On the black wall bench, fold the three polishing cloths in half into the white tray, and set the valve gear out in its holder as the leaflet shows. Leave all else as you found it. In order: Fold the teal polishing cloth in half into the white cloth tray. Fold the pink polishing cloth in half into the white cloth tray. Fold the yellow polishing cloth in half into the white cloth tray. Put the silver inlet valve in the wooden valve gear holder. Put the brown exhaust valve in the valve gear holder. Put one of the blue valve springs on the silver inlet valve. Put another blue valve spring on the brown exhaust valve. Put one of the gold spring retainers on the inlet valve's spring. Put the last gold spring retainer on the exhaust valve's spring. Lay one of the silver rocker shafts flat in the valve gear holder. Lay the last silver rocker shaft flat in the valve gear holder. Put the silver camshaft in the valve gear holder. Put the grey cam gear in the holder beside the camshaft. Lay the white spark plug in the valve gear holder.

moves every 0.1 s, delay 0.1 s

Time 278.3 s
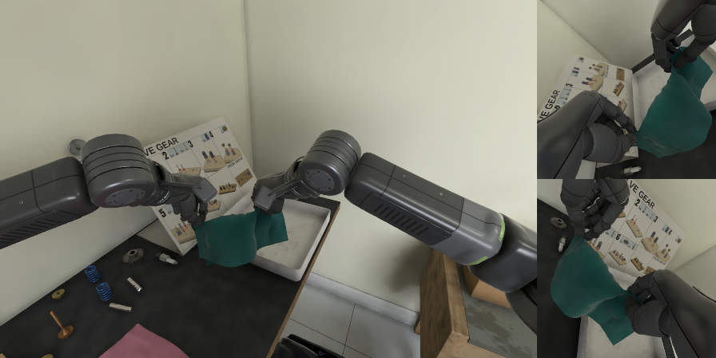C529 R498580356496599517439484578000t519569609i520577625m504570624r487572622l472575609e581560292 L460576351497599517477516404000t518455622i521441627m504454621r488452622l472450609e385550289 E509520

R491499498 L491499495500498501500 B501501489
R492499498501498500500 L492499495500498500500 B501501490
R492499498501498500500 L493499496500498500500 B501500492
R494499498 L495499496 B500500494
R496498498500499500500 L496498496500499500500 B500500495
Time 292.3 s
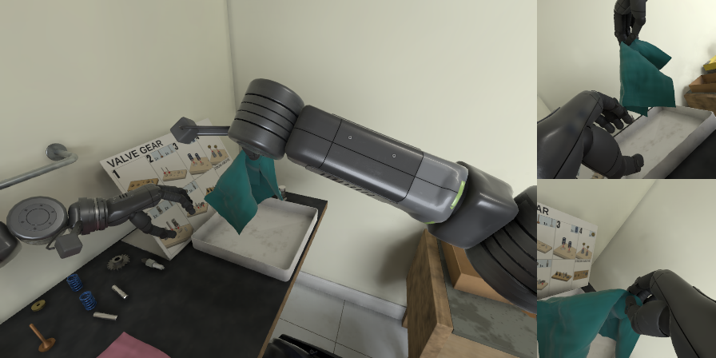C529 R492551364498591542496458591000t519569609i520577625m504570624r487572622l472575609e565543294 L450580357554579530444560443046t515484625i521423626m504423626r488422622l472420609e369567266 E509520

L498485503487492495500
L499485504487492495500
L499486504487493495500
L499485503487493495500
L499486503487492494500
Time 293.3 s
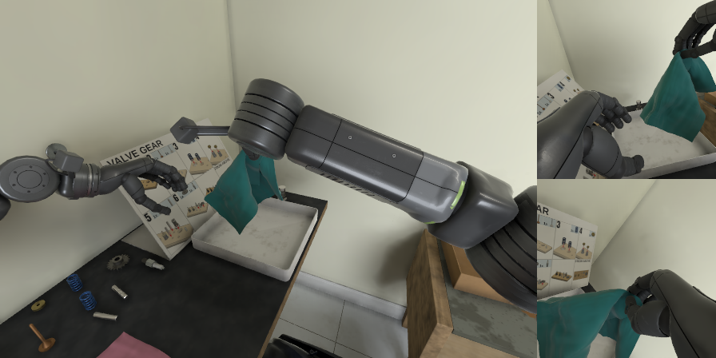C529 R492551364498591542496458591000t519569609i520577625m504570624r487572622l472575609e565543294 L448567361562577510473534410049t515485625i522421626m503421626r488421622l472419609e371562271 E509520

L506490506487493495500
L509492507487492495500
L513494509487492495500
L515495510487492495500
L516496510488493495500
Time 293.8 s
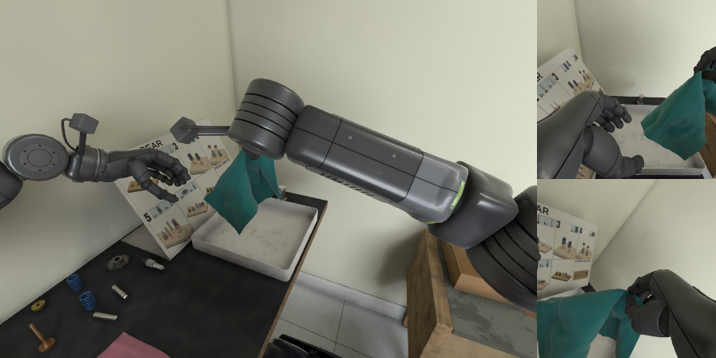C529 R492551364498591542496458591000t519569609i520577625m504570624r487572622l472575609e565543294 L451563364568573501487514402049t515485625i522421626m503421626r488421622l472419609e375560278 E509520

L515497509488493495500
L516499508489493495500
L517502506491494496500
L518507503495496498500
L519511500497498499500
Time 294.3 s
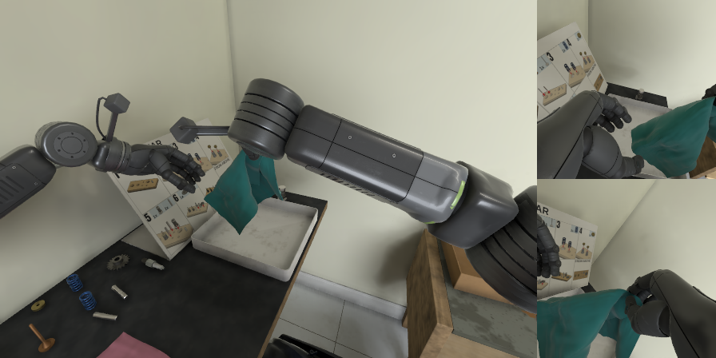C529 R492551364498591542496458591000t519569609i520577625m504570624r487572622l472575609e565543294 L458563369574567496499495400049t515485625i522421626m503421626r488421622l472419609e381559285 E509520

L519514499
L519514498
L516512498
L513508498
L507504498
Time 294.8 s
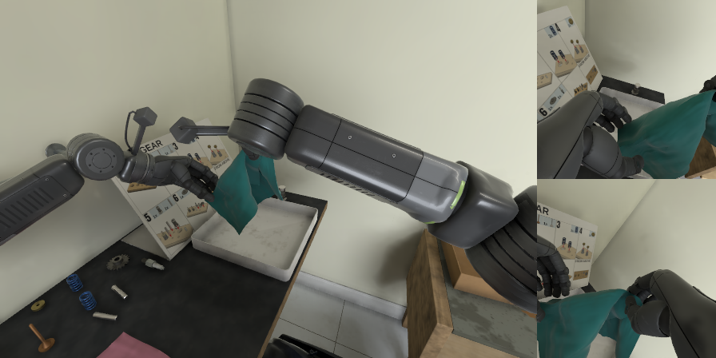C529 R492551364498591542496458591000t519569609i520577625m504570624r487572622l472575609e565543294 L467570369575566495501492400049t515485625i522421626m503421626r488421622l472419609e383561288 E509520

hold
hold
hold
hold
hold
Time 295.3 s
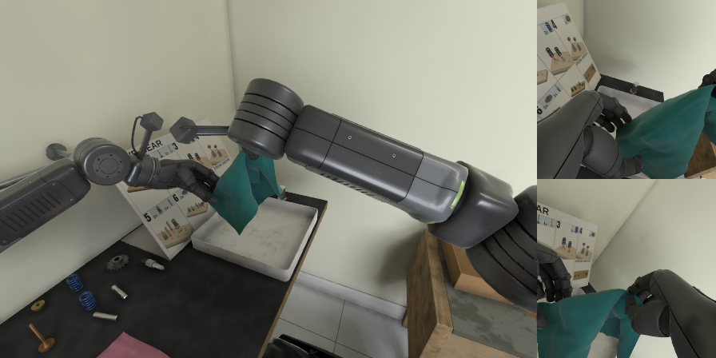C529 R492551364498591542496458591000t519569609i520577625m504570624r487572622l472575609e565543294 L469571369575566495501492400049t515485625i522421626m503421626r488421622l472419609e384561289 E509520

L501498499
hold
hold
hold
hold
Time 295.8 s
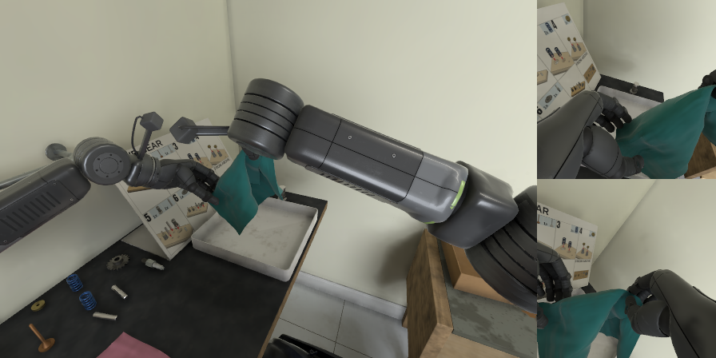C529 R492551364498591542496458591000t519569609i520577625m504570624r487572622l472575609e565543294 L469571369575566495501492400049t515485625i522421626m503421626r488421622l472419609e384561289 E509520

L503500498501501500500
L505501498
L504501498
L502500498
hold
hold
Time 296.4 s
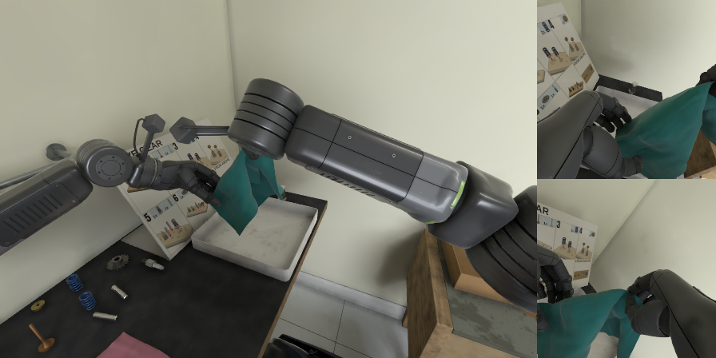C529 R492551364498591542496458591000t519569609i520577625m504570624r487572622l472575609e565543294 L470572369575566495500493400049t515485625i522421626m503421626r488421622l472419609e384562289 E509520

hold
Lt500494500i499505500m501506500r500505500l500504500
hold
Li500505500m500506500r500505500l500504500
Lt500495500i500506500m500506500r500505500l500504500
Lt500495500i500506500m500506500r500505500l500504500
Lt500495500i500506500m500506500r500505500l500504500
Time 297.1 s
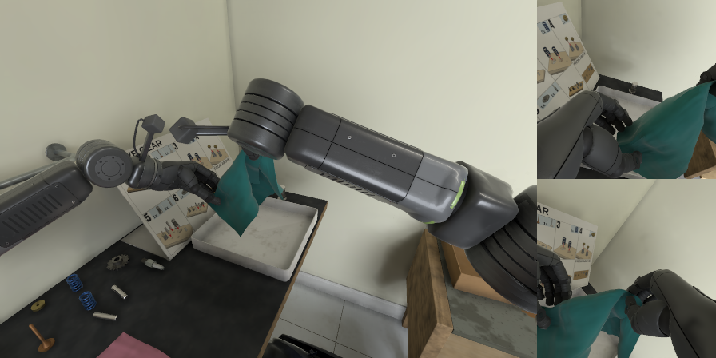C529 R492551364498591542496458591000t519569609i520577625m504570624r487572622l472575609e565543294 L470572369575566495500493400036t515479625i521428626m504429626r488427622l472424609e384562289 E509520

Lt500494500i500506500m500506500r500505500l500504500
Lt500494500i500506500m500506500r500505500l500505500
Lt500494500i500506500m500506500r500505500l501505500
Lt500495500i500506500m500506500r500505500l501506500
Lt500494500i500506500m500506500r500505500l500506500
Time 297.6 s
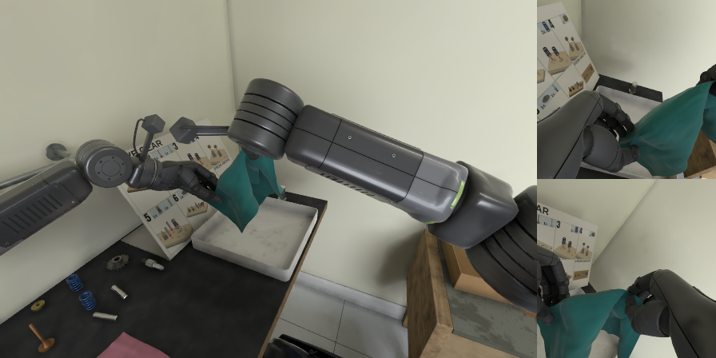C529 R492551364498591542496458591000t519569609i520577625m504570624r487572622l472575609e565543294 L470572369575566495500493400017t515470625i521438626m504438626r488435622l472431609e384562289 E509520

Lt500494500i500506500m500506500r500505500l500506500
Lt500494499i500506499m500506499r500505500l500506500
Lt500494499i500507499m500506499r500505500l500506500
Lt500495500i500506500m500506500r500505500l500506500
Lt500496500i500505500m500505500r500506500l500506500
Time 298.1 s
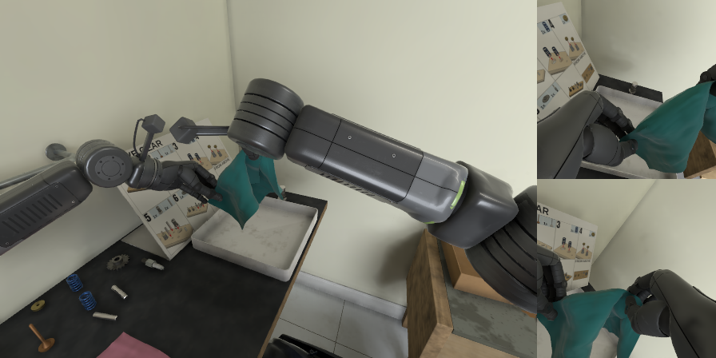C529 R492551364498591542496458591000t519569609i520577625m504570624r487572622l472575609e565543294 L470572369575566495500493400000t515462624i521447625m504448625r488443622l472441610e384562289 E509520

Lt500494500i500506499m500505500r500506500l500506500
Lt500493499i500504499m500502499r500506500l500506500
Lt502478491i499512495m501507496r500505500l501505500
Lt504462480i497521490m501512493
Lt506452469i496528485m501516491
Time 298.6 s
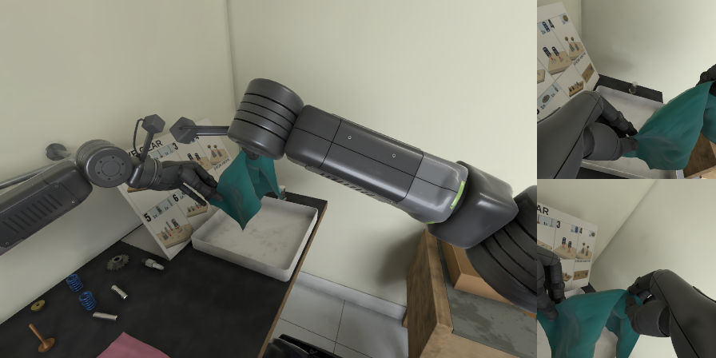C529 R492551364498591542496458591000t519569609i520577625m504570624r487572622l472575609e565543294 L470572369575566495500493400000t516461626i522448626m504450626r487452622l472450610e384562289 E509520

hold
Lt506453470
Li496528485
hold
Lm501515491
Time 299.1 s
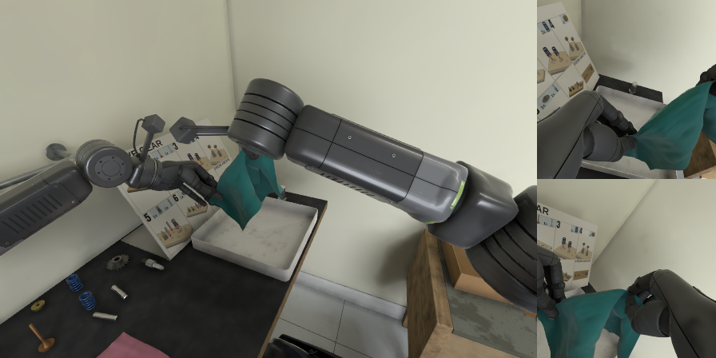C529 R492551364498591542496458591000t519569609i520577625m504570624r487572622l472575609e565543294 L470572369575566495500493400000t516459625i522448626m505451626r487453622l473451610e384562289 E509520

hold
hold
hold
hold
hold
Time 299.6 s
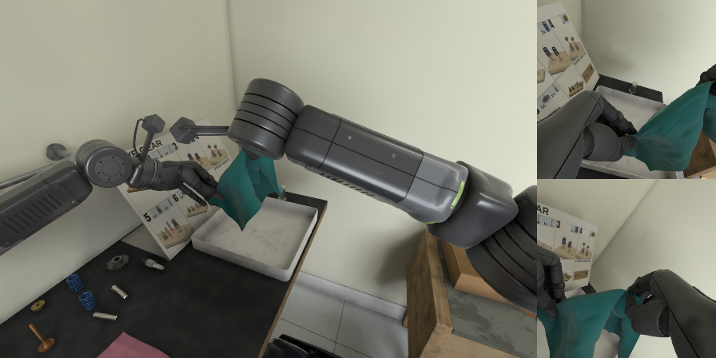C529 R492551364498591542496458591000t519569609i520577625m504570624r487572622l472575609e565543294 L470572369575566495500493400000t516459625i522448626m503452626r487453622l473451610e384562289 E509520

hold
R501500498499500502500 L501497500501501502500
R502503497499500504500 L500495501502503504500
R504506496498500506500 L500493503504505506500e504493504
R505509495497500508500 L500491504505506508500
R504510494496499509500 L499490504506507510500
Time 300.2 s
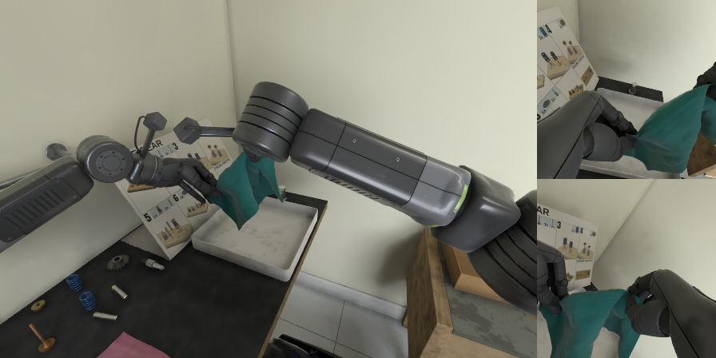C529 R493553364494591540497459591000t519569609i520577625m504570624r487572622l472575609e567545294 L469571369572569494496495400000t516459625i522448626m503452626r487453622l473451610e385561290 E509520

R504511495495499509500 L499491504505507510500
R504510495495499509500 L499491504505507510500
R504510495496500509500 L499491504506507509500
R504510494496500509500 L499491504506507509500
R504510494496499509500 L499491504506507510500
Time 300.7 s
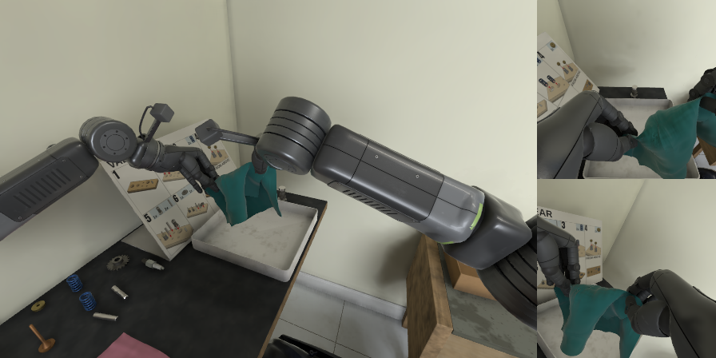C529 R493559361480592533502466594000t519569609i520577625m504570624r487572622l472575609e572552294 L468568372559580493485503401000t516458625i522448626m503452626r487453622l473451610e389557293 E509520

R504510495496499509500 L500491503505506510500
R504511496496499509500e511513498 L501491503505506510500
R503511496496500509500 L501492503506506510500
R502512497497500509500 L502492502506505510500
R499512498497500510500 L502492501506504510500
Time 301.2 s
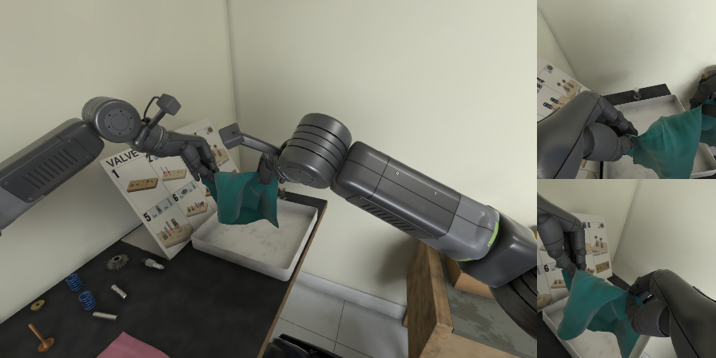C529 R494564359465590527506473596000t519569609i520577625m504570624r487572622l472575609e577559293 L467564374544590495473509404000t516458625i522448626m503452626r487453622l473451610e393553297 E509520

R499513499497500510500 L503492500507503511500
R499514500497500510500 L504493500507503511500
R498514500497500510500 L505493500507503511500e506488503
R498514500498500510500 L505493500507502511500e506488502
R498514500498500511500 L505493499507502511500
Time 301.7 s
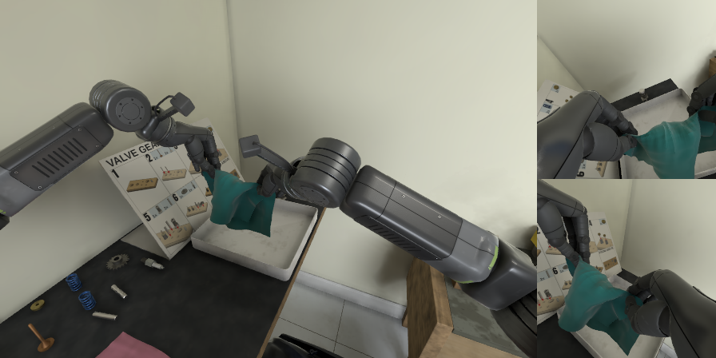C529 R493571359451584523510480597000t519569609i520577625m504570624r487572622l472575609e579568291 L467561375527596504465513407000t516458624i522448626m503452626r487453622l473451610e396549298 E509520

R498513500498500511500 L505493499507502511500
R498515501497500510500 L504495499506502510500
R498511501498500508500 L504494500506502509500
R499508500499500506500 L503495499504502507500
hold
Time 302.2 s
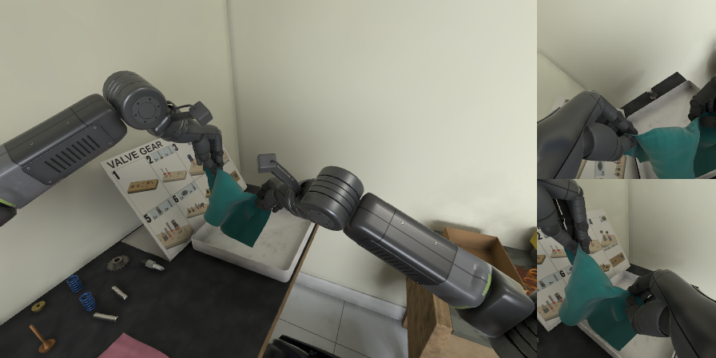C529 R491578360437575520513485598000t519569609i520577625m504570624r487572622l472575609e581578289 L468560377511598514459517410000t516458624i522448626m503452625r487453622l473451610e398545300 E509520

R501500499500500501500 L501498498501500501500
R501499499 L501499499
hold
hold
hold
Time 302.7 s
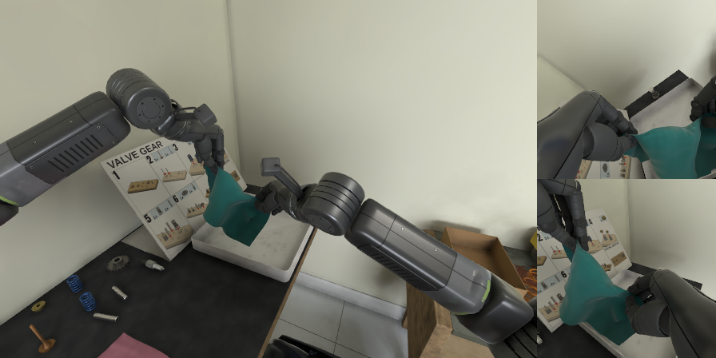C529 R491579360435574519513486598000t519569609i520577625m504569624r487572622l472575609e581580289 L469559377508598516458518411000t516458624i522448626m503452625r487453622l473451610e399545300 E509520

hold
L501499498
hold
hold
hold
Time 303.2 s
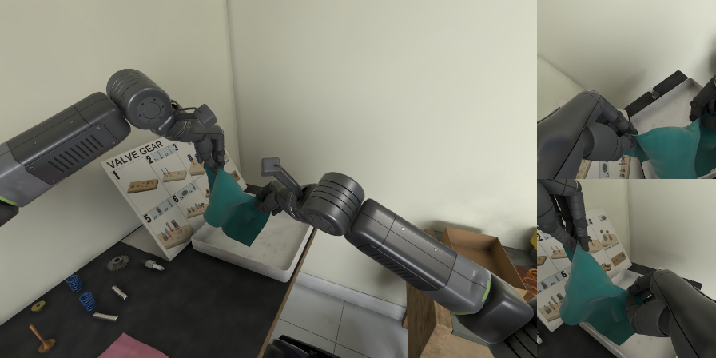C529 R491580360435574519513486598000t519569609i520577625m504569624r487572622l472575609e581580289 L469559377508598516458518411000t516458624i522448626m503452625r487453622l473451610e399545300 E509520

hold
hold
hold
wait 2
Rt499495504i500483497m500497499r500502500l500502500
Rt497467514i501495500m500507501r500508500l500507500
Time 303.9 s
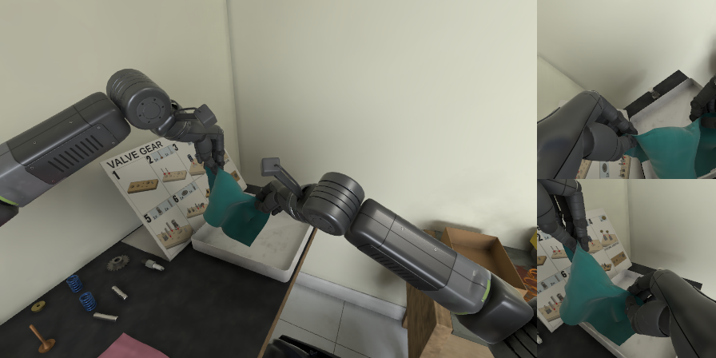C529 R490580360435574519513486598000t519569609i520577625m504569624r487572622l472575609e581580289 L469559377508598516458518411000t516458624i522448626m503452625r487453622l473451610e399545300 E509520

Rt496449515i501506500m500514501r500511500l500511500
Rt496446511i501512501m500515501r500510500
Rm500509500l500505500
Rt499485500i500504500m500503500
hold
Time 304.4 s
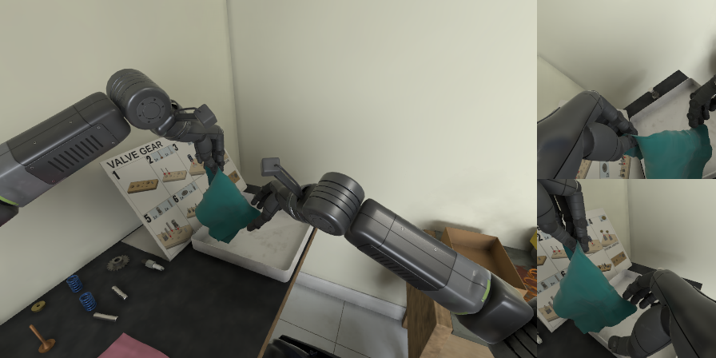C529 R491580360435574519513486598059t515511625i521585626m504585625r487585622l472587610e581580289 L469559377508598516458518411000t516458624i522448626m503452625r487453622l473451610e399545300 E509520

hold
hold
hold
hold
hold
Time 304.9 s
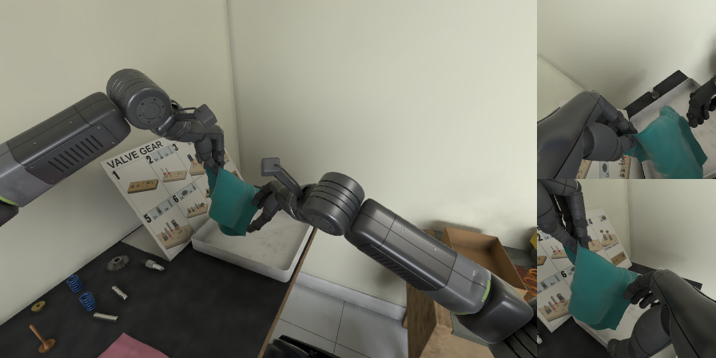C529 R491580360435574519513486598061t515509625i521585625m504585625r487585622l472587610e581580289 L469559377508598516458518411000t516458624i522448626m503452625r487453622l473451610e399545300 E509520

hold
hold
hold
hold
hold
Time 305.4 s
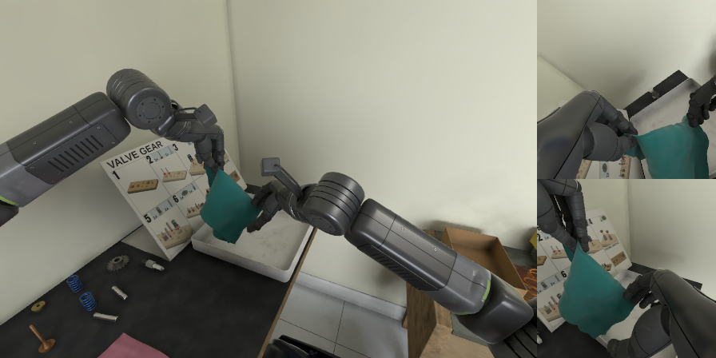C529 R491580360435574519513486598061t515509625i521585625m504585625r487585622l472587610e581580289 L469559377508598516458518411000t516458624i522448626m503452625r487453622l473451610e399545300 E509520

hold
hold
hold
hold
hold
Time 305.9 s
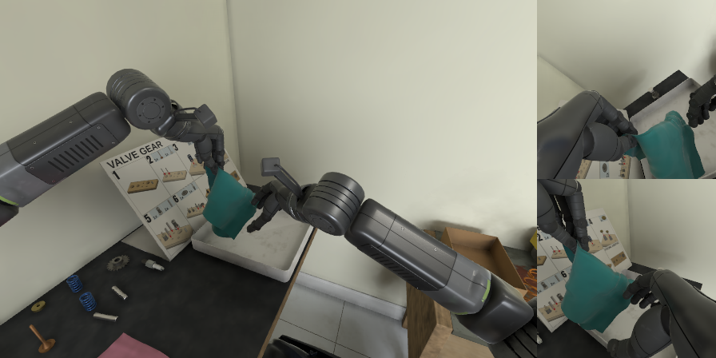C529 R491580360435574519513486598061t515509625i521585625m504585625r487585622l472587610e581580289 L469559377508598516458518411000t516458624i522448626m503452625r487453622l473451610e399545300 E509520

hold
hold
hold
hold
hold
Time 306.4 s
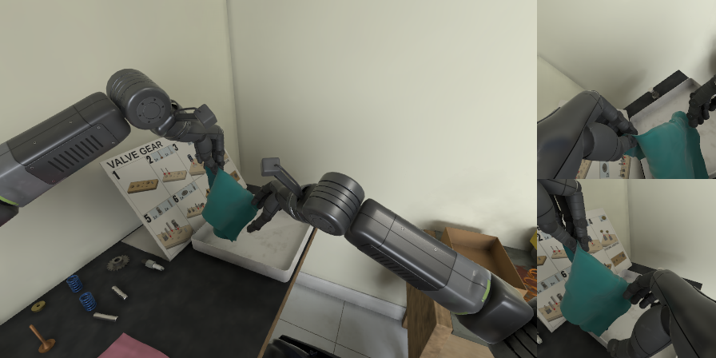C529 R491580360435574519513486598061t515509625i521585625m504585625r487585622l472587610e581580289 L469559377508598516458518411000t516458624i522448626m503452625r487453622l473451610e399545300 E509520

hold
hold
hold
hold
hold
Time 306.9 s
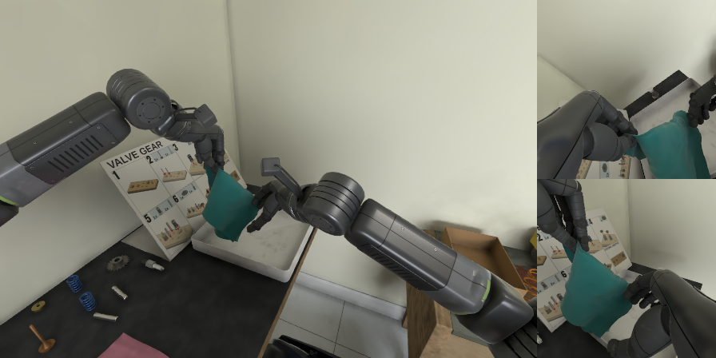C529 R491580360435574519513486598061t514509625i521585625m504585625r487585622l472587610e581580289 L469559377508598516458518411000t516458624i522448626m503452625r487453622l473451610e399545300 E509520

hold
hold
hold
hold
hold
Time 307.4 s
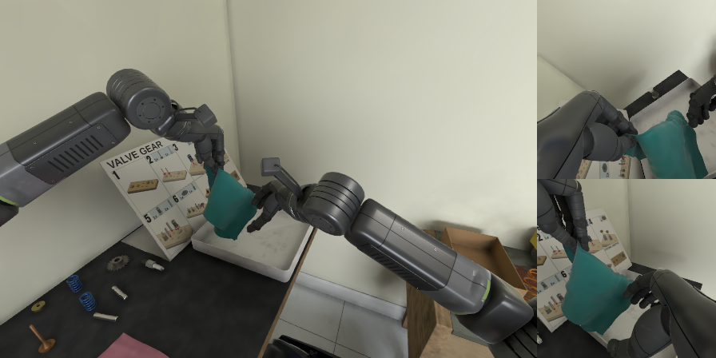C529 R491580360435574519513486598061t515509625i521585625m504585625r487585622l472587610e581580289 L469559377508598516458518411000t516458624i522448626m503452625r487453622l473451610e399545300 E509520

hold
hold
hold
hold
hold
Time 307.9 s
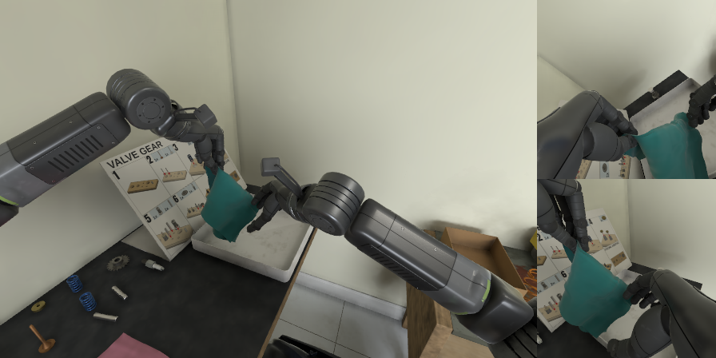C529 R491580360435574519513486598061t515509625i521585625m504585625r487585622l472587610e581580289 L469559377508598516458518411000t516458624i522448626m503452625r487453622l473451610e399545300 E509520

hold
hold
hold
hold
hold
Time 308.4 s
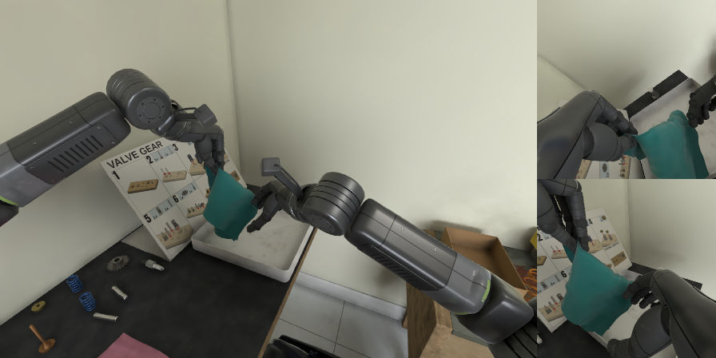C529 R491580360435574519513486598061t515509625i521585625m504585625r487585622l472587610e581580289 L469559377508598516458518411000t516458624i522448626m503452625r487453622l473451610e399545300 E509520

hold
hold
hold
hold
hold
hold
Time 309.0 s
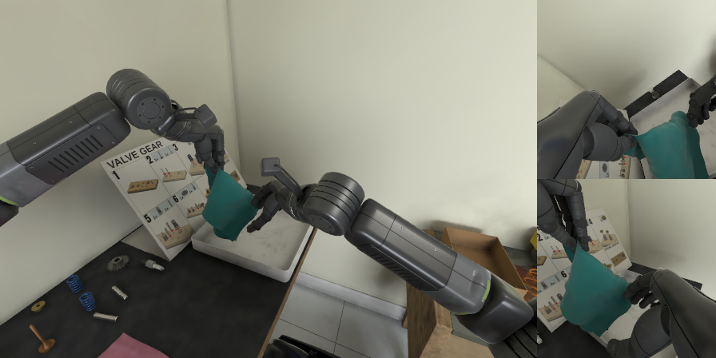C529 R491580360435574519513486598061t515509625i521585625m504585625r487585622l472587610e581580289 L469559377508598516458518411000t516458624i522448626m503452625r487453622l473451610e399545300 E509520

hold
hold
hold
hold
hold
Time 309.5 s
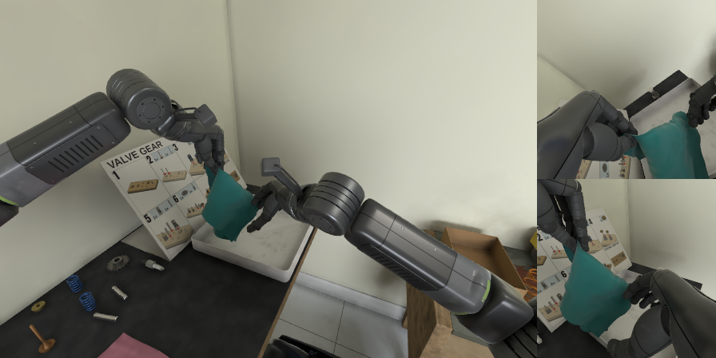C529 R491580360435574519513486598061t515509625i521585625m504585625r487585622l472587610e581580289 L469559377508598516458518411000t516458624i522448626m503452625r487453622l473451610e399545300 E509520

hold
hold
hold
hold
hold
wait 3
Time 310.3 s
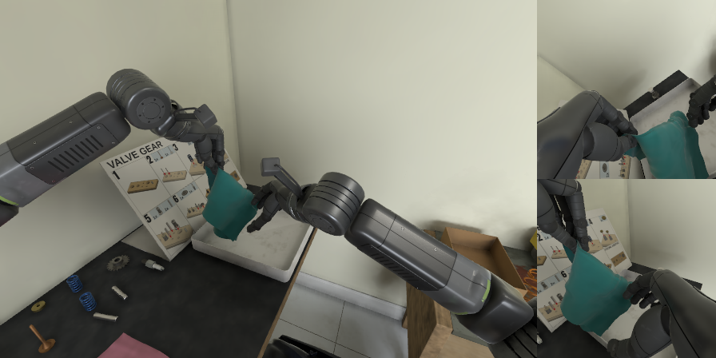C529 R491580360435574519513486598061t515509625i521585625m504585625r487585622l472587610e581580289 L469559377508598516458518411000t516458624i522448626m503452625r487453622l473451610e399545300 E509520

hold
hold
hold
hold
hold
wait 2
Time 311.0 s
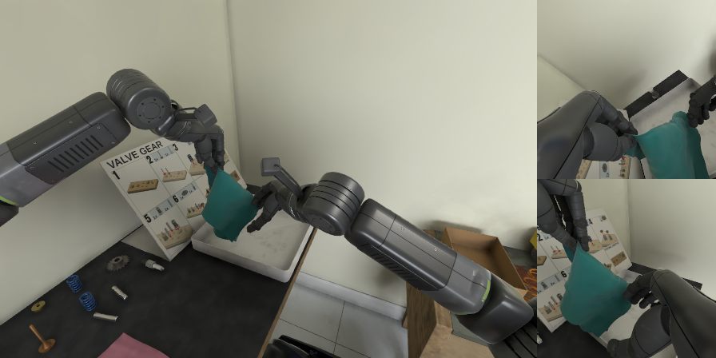C529 R491580360435574519513486598061t515509625i521585625m504585625r487585622l472587610e581580289 L469559377508598516458518411000t516458624i522448626m503452625r487453622l473451610e399545300 E509520

hold
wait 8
R503497498499498501500
R507494498498497502500m500501500r500501500l500501500 L500499498
R511491498497496503500 L499498498
R514490498497495503500t501499500i500501500r500501500l500501500 L497498498
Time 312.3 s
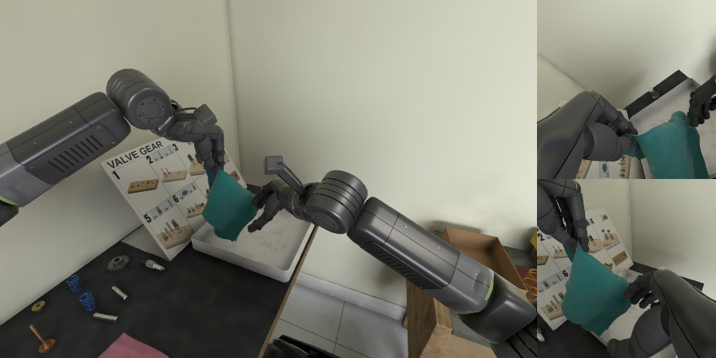C529 R491579360434573517511488599061t514509625i521585625m504585625r487585622l472587610e582579288 L469559377508598516458518411000t516458624i522448626m503452625r487453622l473451610e399545300 E509520

R515490498496494503500 L497498499
R515489499496494503500t500499500i500501500m500501500r500501500 L497499499
R513490499496494503500i500501500 L498499498500502500500
R510492499497495503500l500501500 L498499498500503500500
R507494501497496502500 L498498498500505500500
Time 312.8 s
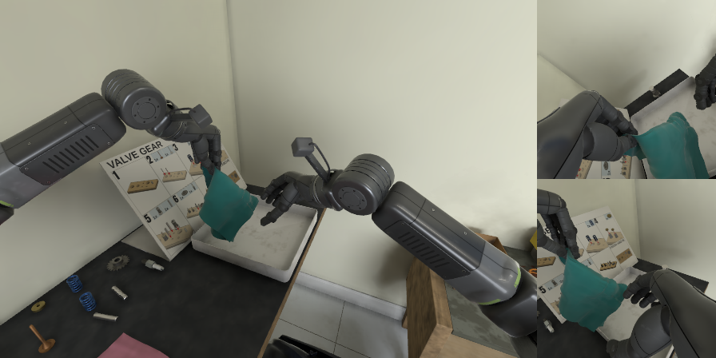C529 R497574359429570506502494600063t515508625i521586625m504586625r487586622l472588610e587577287 L467559377508598516457518411000t516458624i522448626m503452625r487453622l473451610e398545299 E509520

R503495502498497501500 L498498498500506500500
R500496502499498501500 L499498498500507500500
R499497502499498501500 L499499498500508500500
R499498503 L499499498500508500500
R499497503499498501500 L500499498500509500500
